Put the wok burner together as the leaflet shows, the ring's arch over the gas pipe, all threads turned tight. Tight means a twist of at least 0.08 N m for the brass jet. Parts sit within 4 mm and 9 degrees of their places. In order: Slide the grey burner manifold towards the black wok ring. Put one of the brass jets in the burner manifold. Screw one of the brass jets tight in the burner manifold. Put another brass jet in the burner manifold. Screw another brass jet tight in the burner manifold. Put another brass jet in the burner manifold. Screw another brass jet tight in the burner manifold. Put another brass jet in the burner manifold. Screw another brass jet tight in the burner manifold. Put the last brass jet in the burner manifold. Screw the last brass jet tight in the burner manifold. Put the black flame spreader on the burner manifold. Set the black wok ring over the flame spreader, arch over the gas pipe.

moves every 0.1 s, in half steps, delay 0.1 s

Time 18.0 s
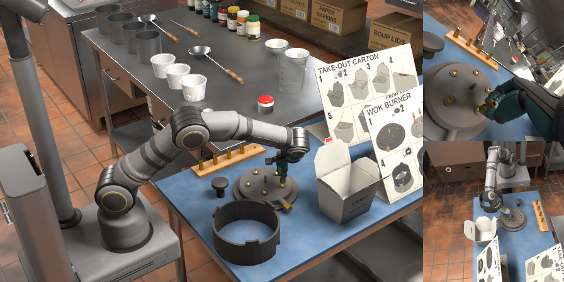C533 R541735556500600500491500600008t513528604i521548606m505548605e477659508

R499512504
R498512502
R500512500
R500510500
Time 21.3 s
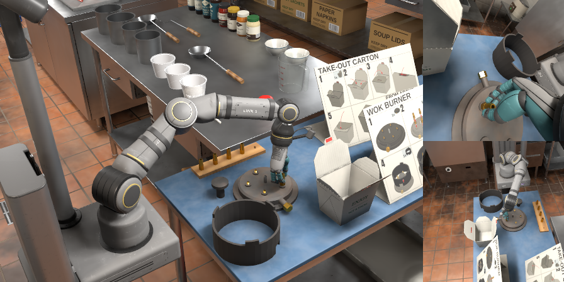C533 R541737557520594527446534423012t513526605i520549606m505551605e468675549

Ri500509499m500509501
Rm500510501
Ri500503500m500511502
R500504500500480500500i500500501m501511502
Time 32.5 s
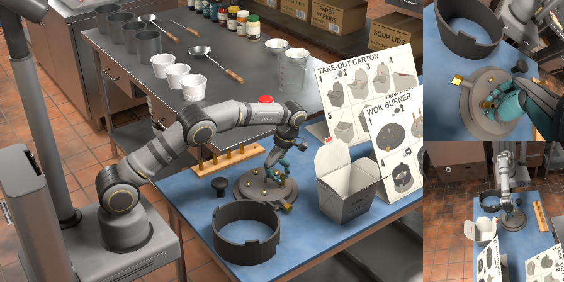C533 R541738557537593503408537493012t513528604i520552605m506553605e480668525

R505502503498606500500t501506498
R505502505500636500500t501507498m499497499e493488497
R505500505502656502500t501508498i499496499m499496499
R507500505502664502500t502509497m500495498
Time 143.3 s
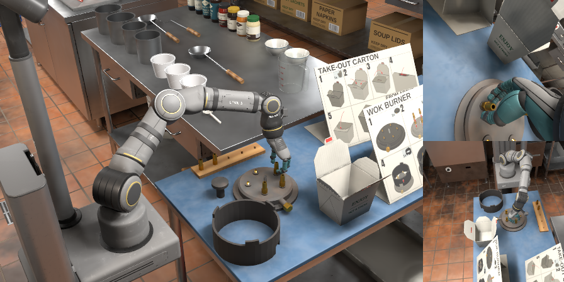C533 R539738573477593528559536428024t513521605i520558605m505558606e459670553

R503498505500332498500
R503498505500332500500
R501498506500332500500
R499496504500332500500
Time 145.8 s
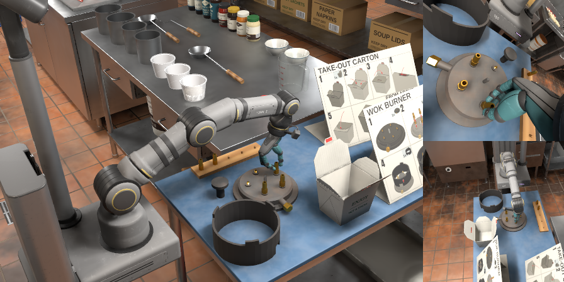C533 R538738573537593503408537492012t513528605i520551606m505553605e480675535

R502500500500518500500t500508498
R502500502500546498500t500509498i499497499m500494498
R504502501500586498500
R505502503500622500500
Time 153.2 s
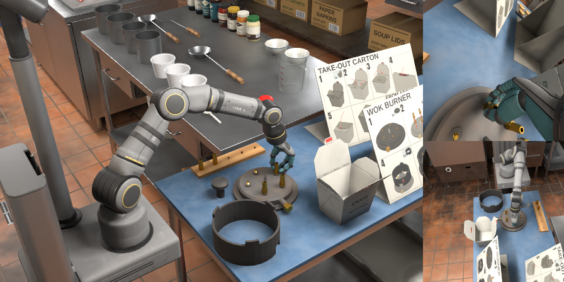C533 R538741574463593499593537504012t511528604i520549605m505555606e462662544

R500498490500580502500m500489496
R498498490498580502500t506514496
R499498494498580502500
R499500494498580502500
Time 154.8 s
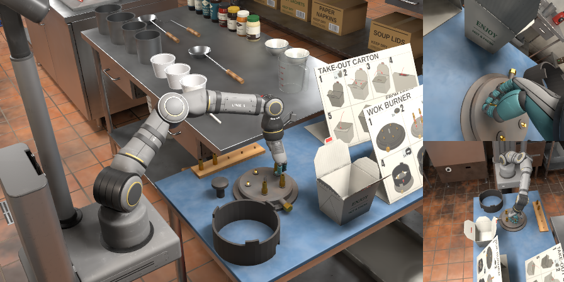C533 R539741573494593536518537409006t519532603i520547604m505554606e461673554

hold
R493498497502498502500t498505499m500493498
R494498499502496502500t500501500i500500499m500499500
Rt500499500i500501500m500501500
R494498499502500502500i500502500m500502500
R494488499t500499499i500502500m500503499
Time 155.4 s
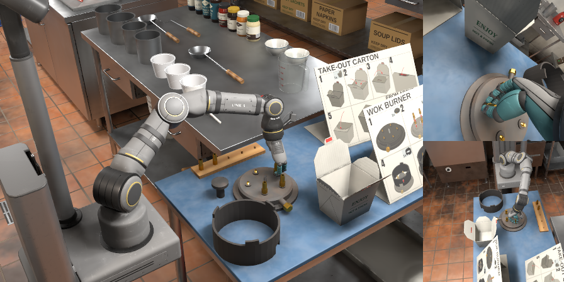C533 R539741573494593536519537409010t519529604i520549605m505554606e461673554

R496474499t499498500i500502500m500504500
R498440498t496493500i500507500m500504500
R496412501500492500500t495494501m500501500
R482396510496466499500t494491501i500508501m500502500
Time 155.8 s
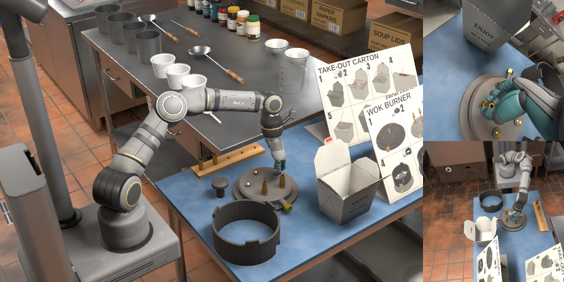C533 R538736573494593537518538409019t518525604i520554605m505559606e460672553

R465400520491436498500t496495501e450448494
R447426532489406494500i500503500
R435458538486386493500t499499500
R429484542486376491500
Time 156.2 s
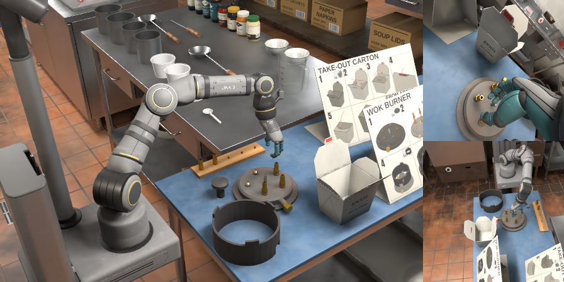C533 R533722576485594530547533418029t513519605i520560605m505560605e455664552

R425500542487372488500
R423508543491372486500
R423512541492370483500
R421514541496370482500
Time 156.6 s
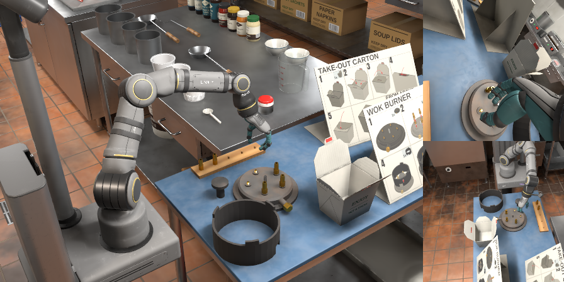C533 R523721581477597513586526456029t513519605i520560605m505560605e441654548

R421512541498370482500
R420512539503370483500
R420512539507372484500
R420512537509372486500
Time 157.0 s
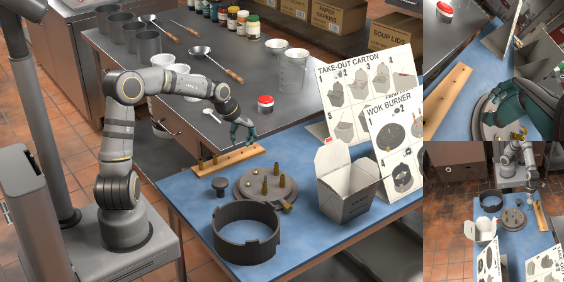C533 R509724588484599496594516530029t513519605i520560605m505560605e435644537

R422512537511372485500
R424516537514372487500
R427524534516376490500
R437538532515390493500
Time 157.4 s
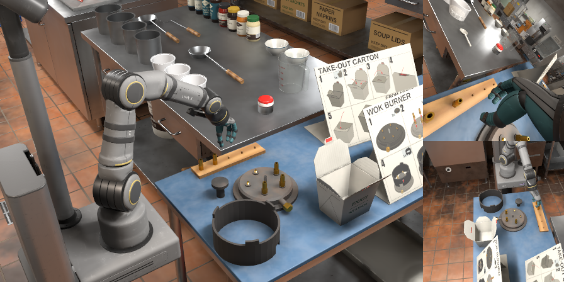C533 R497727593496600494555508583029t513519605i520560605m505560605e438640525

R450548527514410497500
R467548519512440499500
R484540510
R493526504504486501500
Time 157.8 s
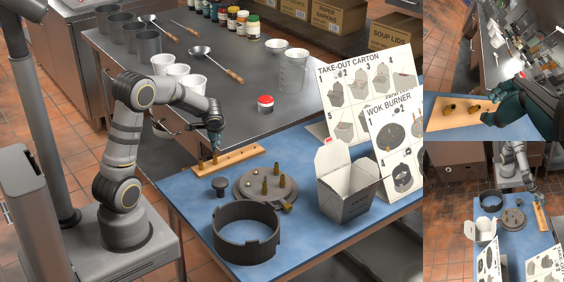C533 R489734597500600499512501599029t513519605i520560605m505560605e444641525

hold
hold
hold
hold
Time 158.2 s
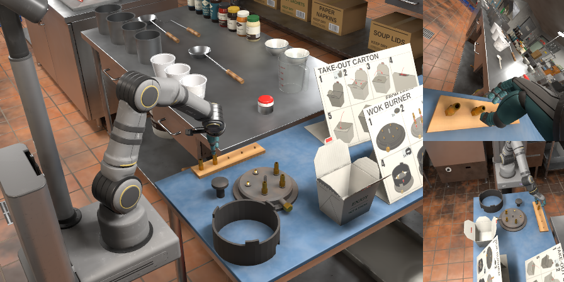C533 R489736598500600500509500600029t513519605i520560605m505560605e446642526

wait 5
R502512500e502504512
R502526502
R502540502
R502548500t500503500i500498500m500497500
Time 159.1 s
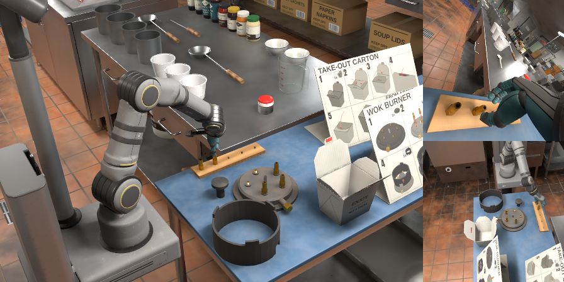C533 R489738598500600500508500600029t513519605i520560605m505560605e447643527

R502542500t500505500i500496500m500495500
R502532498t500505500m500495500
Rt500505500i500496500m500494500
Rt500504500i500496500m500494500
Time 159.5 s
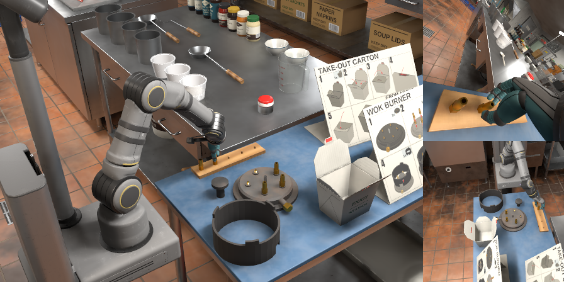C533 R489744598500600500509500600020t513523605i520557605m505555606e450645529

Rt500504500i500496500m500494500
Rt500504500i500496500m500494500
Rt500504500i500496500m500494500
Rt500505500i500496500m500494499
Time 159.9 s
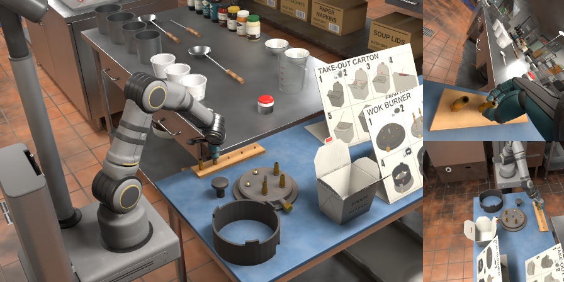C533 R489745598500600500509500600011t513527605i520552605m505549606e450645530

Rt499500500i500496500m500500499
Rt500504499i499499500m500497499
Rt500508497i499498499m500496498
Rt501511496i499497498m500494497
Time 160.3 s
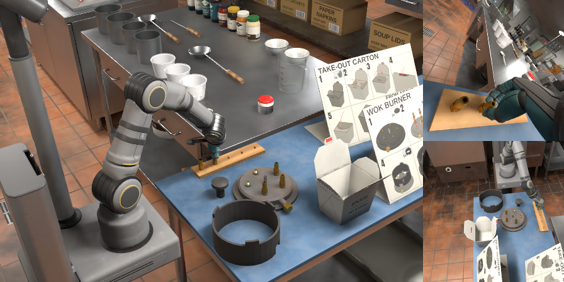C533 R489745598500600500509500600009t513528605i520551606m505548606e450645530

Rt501508498m500495498
R500488500t500507498
R502472498500498500500
R506440491500492500500i499497499
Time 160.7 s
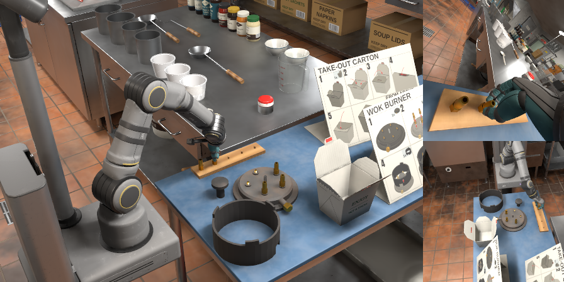C533 R489744598500600500509500600007t514529605i520551605m505547606e450645530

R516414478500478500500
R533408454500450500500
R552418426500422500500
R570440404498400500500t500509497i499496499
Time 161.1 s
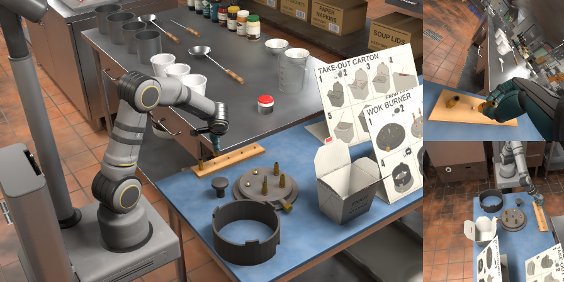C533 R491733595500600500495500600007t514529605i520551605m505547606e447642526

R579454389498388502500t500510497i499495499m500495498
R580466385498382502500t500511496
R579472383500380502500m499495497
R579482383500380502500m499495497
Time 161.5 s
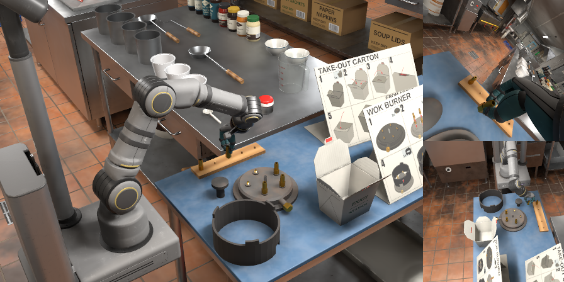C533 R502725579500600500441501581007t514530604i520551605m506547606e456646525

R576498388500384502500t500509497
R563530411498406502500e572572520
R544558438498434502500
R524564466
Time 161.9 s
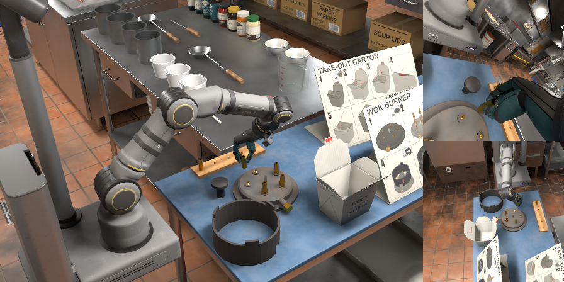C533 R513726563500600500407500536006t514530604i520551605m505546605e469656526

R511554483500482500500
R505532493t499507498m500496499
Rt498506498i500495498m500497499
hold
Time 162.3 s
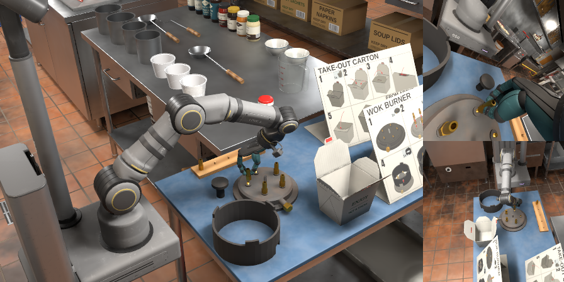C533 R515734560500600500403500526007t514530604i520551605m505546606e474661529

hold
Rt500507498i499497499
hold
hold
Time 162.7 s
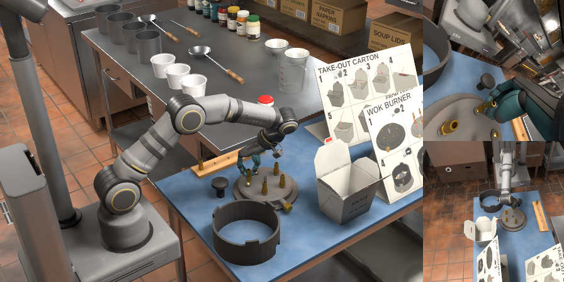C533 R516734560500600500403500525007t512529604i520550605m505547606e474662529

hold
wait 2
R500502500
R498504500502502502500
R498508500505502503500
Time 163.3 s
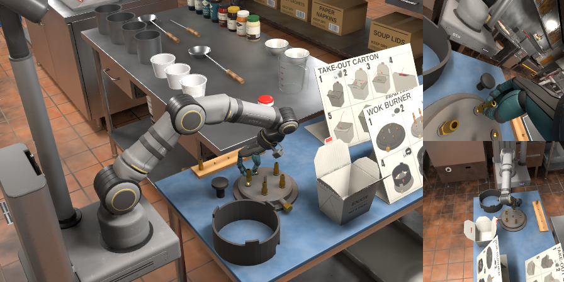C533 R516734560500600500403500525007t513529604i520551605m505547606e474662529

R498510500507502505500
R498510500
R500512500
R500510500
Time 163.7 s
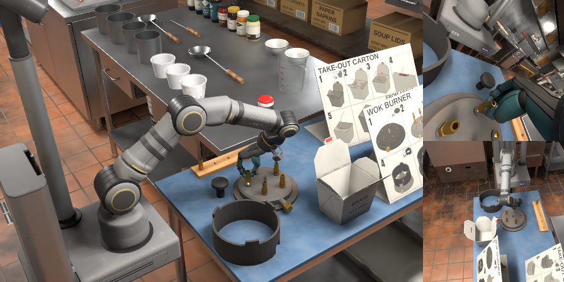C533 R515736561498600503404497526007t513529604i520551605m505547606e474662528

R500510500
hold
hold
hold
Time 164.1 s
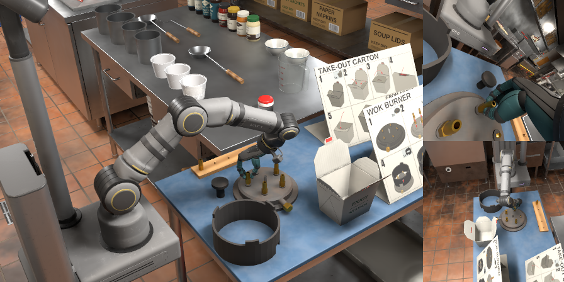C533 R515737561498600503404497526007t513529604i520551605m505547606e475663528

Rt501508498
Ri499496499
Rm500496498
R500498498500506500500
R500498498497538495500
R500500498494580491500
R500500498489620488500
R500500498487644488500t501509497i500495498
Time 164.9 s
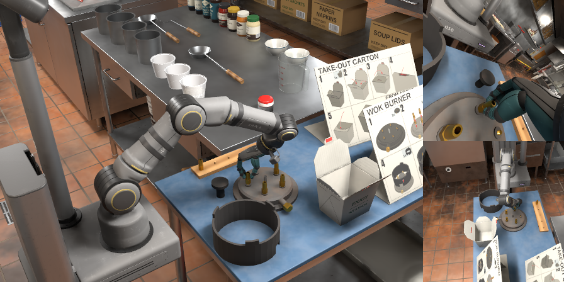C533 R515737561500600502408499540007t513529604i520551605m505547606e473660527

R500498498483658489500t502510497m500495498
R500498498482664494500
R500498498481666498500m500496498
R500500498484666501500t503510497e411452494
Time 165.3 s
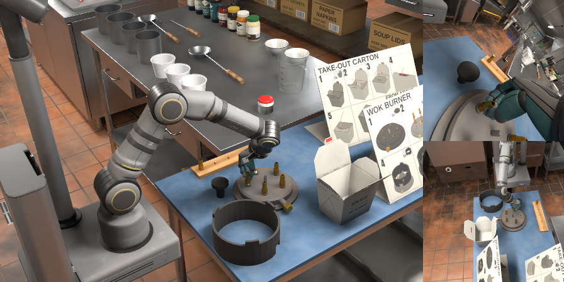C533 R515737561504600491462509592006t512529604i521550605m505546605e462648522

R499500496489664504500
R499500496491660504500
R500500498493654506500
R498500498495650505500
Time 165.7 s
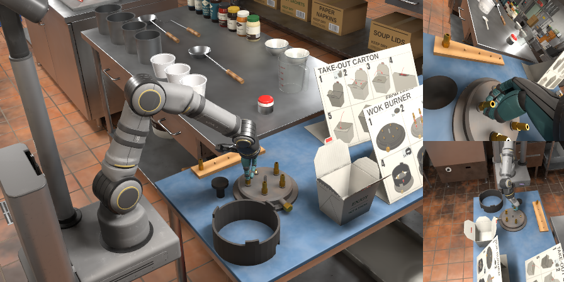C533 R515737560492598484545518588007t513530604i521551605m505547605e449642522

R498500500497650505500e439508570
R498500500497654507500
R500500500497660507500
R500498500499662506500
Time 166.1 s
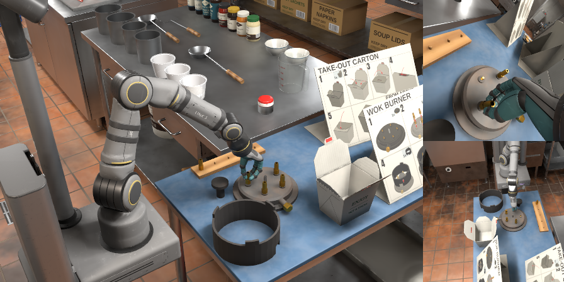C533 R515738560478597494593522529006t513530604i521551605m505546605e441642529

R500498500499664506500
R500498500501664506500e472584610
R500498500503666505500
R498498500505666505500
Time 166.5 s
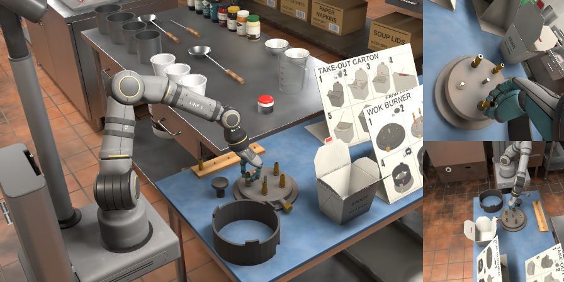C533 R514738560476596512587526459007t513529604i521551605m505546605e434651547

R498498500507666503500t503511497i498495499
R498498500507666503500
R500498502508660500500
R500500502508650500500
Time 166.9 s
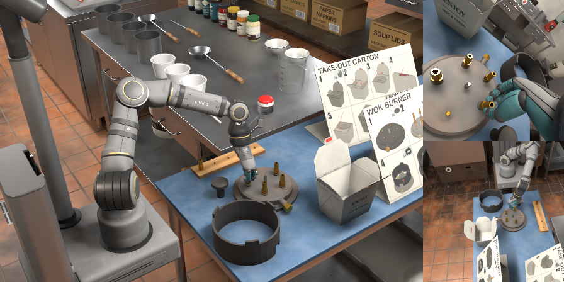C533 R514737560496595530514531406007t513529605i520551605m505546605e436662557

R502500500506620499500t501505498i499497499m500498499
R504500499504580499500t499500500i500499500m500500499
Rt500499500i500501500m500501500
Rt500499500i500502500m500502500
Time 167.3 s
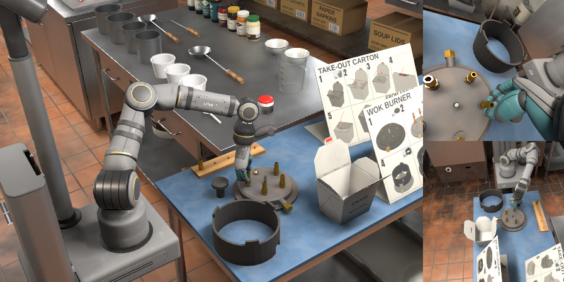C533 R514737561516594529456534417008t513528605i520551605m505546605e441667559

Rt501498500i500503500m500503500
Rt501497500i500504500m500504500
Rt501494500i500508500m501511500
R503500497500500500500i500506500m501512500
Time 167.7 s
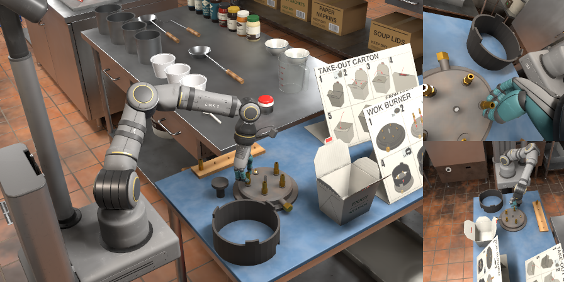C533 R514737561520594528446534423013t512526605i520554605m505549605e442667559

Ri500502500m501512500
R502500498500488500500i500498500m501508501
R503500497500448500500m500500501
R507500496500404500500m500497500e478480492
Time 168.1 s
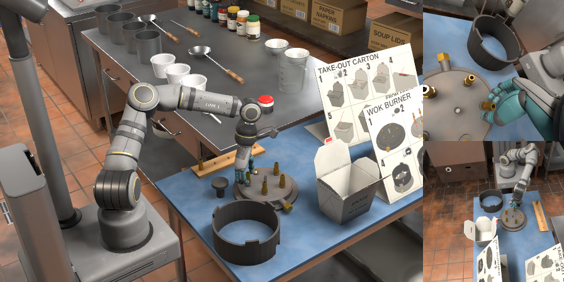C533 R515738560520594528446534423026t513521605i520559605m506561605e442667559

R507500496500366500500m500496500e470468484
R508498498500346500500e470456474
R508498498500336500500e476446462
R508498500500334500500
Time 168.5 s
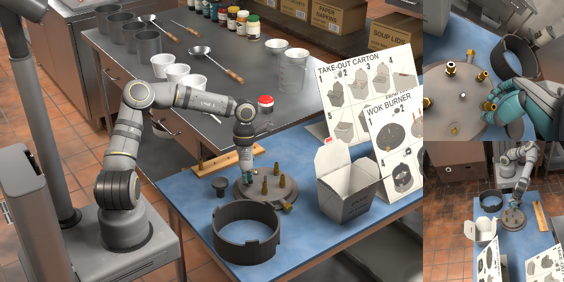C533 R515738560501594535497535406025t513521605i520557605m506558605e438663557

R507500503500332500500
R505500503500332500500
R505500503500332500500
R503500505500332500500
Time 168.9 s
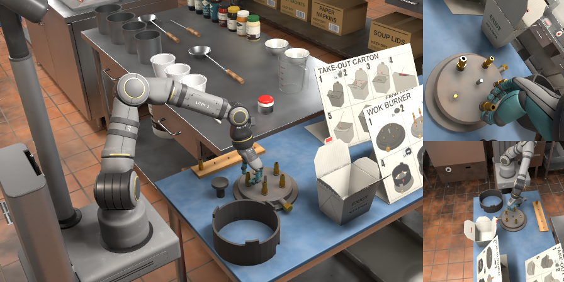C533 R515738560473594523570535438024t513521605i520557605m506558605e437653549

R501498506500332500500
R501498506500332500500
R499496506500332500500e548480437
R499496506502332500500
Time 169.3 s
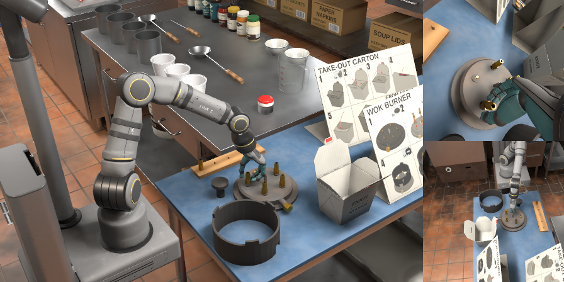C533 R515738560464593494592536514024t513521605i520557605m506558605e443646536

R497496505502332502500
R497498503500332502500
R496498501500332500500
R496500501500332500500
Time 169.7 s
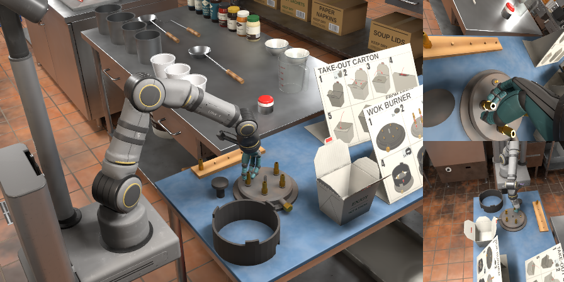C533 R515738560478593470556537574024t513521605i520557605m506558605e450645529

R494500499500332502500e539520500
R493500497500332502500
R495500495500332502500
R495500495500334500500
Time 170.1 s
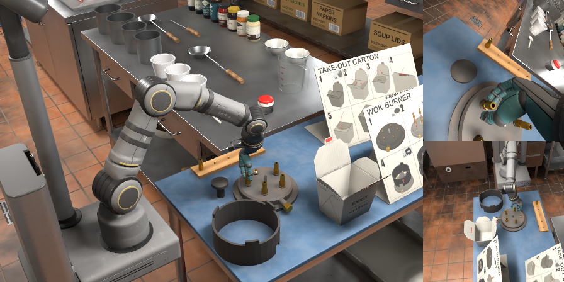C533 R515738560513593465468537587024t513521605i520557605m506558605e457647528

R497500495500338500500
R499500494500356500500t500505499i500496500m500496500
R499500496500398500500t500506499i500495500m500495500
R502500498500442500500t500506500
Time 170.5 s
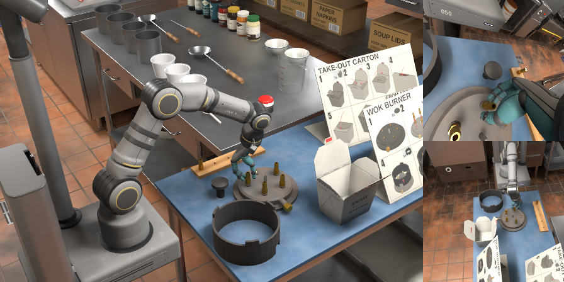C533 R515738560534593483417537541024t513521605i520557605m506558605e460650528

R502500498i500495500m500501500
Rt500503500i500495500
R502500498500498500500t500505500i499495500
Rt500505500i499499500
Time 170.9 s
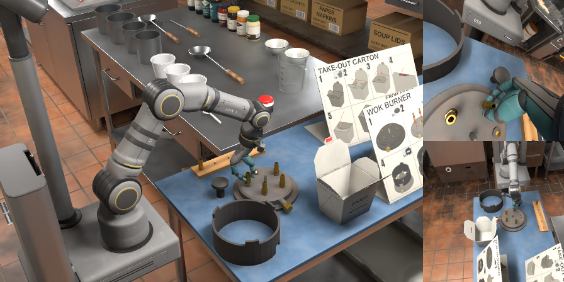C533 R515738560537593496408537511014t513527605i521552606m506556605e461650529

Rt500501500i499498500m500499500
Rt500504498i499495498m499497499
R500500502500512500500t500506498i499494498m499496499
R501500504500550500500t500504498i499495498m500498499
